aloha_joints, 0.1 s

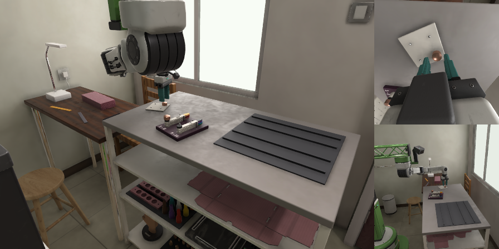R joints -74 75 84 56 -74 -87 -82, 785 417 899, 0 0 -100, 98 20 0, 37. Torso joints 440. Base. Camera -81 -412 1321, 71 56 -44, 61 -79 -1
[-1.294, 1.316, 1.460, 0.969, -1.296, -1.511, -1.437, 0.39, 0.440, 0.000, 0.000, 0.000]

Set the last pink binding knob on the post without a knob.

[-1.290, 1.306, 1.462, 0.959, -1.289, -1.501, -1.432, 0.39, 0.440, 0.000, 0.000, 0.000]
